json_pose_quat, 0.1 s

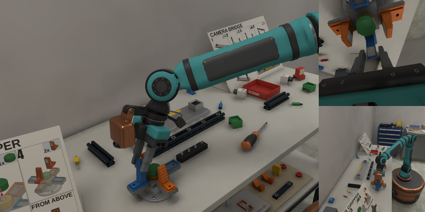R 449 666 118, -2 45 -89, -100 -3 0, 33. Camera -116 944 620, 75 -47 -47, -57 -81 -9
{"arm": {"position": [0.449, 0.666, 0.118], "rotation": [0.161, -0.699, 0.676, 0.168], "gripper": 0.033}}

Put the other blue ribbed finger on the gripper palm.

{"arm": {"position": [0.450, 0.660, 0.149], "rotation": [0.161, -0.696, 0.679, 0.167], "gripper": 0.048}}
